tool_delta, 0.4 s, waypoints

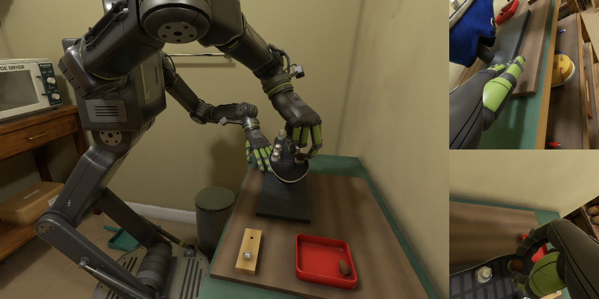R 173 225 530, 1 100 0, 61 0 -79, 25, tips 15 27 124, 23 67 126, 7 67 125, -10 40 66, -22 39 60. L 106 404 805, 5 99 -15, -26 16 95, 29, tips 56 -104 74, 26 -141 100, 4 -154 102, -18 -145 97, -40 -123 85. Base. Camera 400, -1 38 93, 100 2 0

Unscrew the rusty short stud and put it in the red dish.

R501500501500500606501t500499500i500500500r500500500l500500500 L502507512492502500485i501497497m501525520r500500500l500500500 B500500500
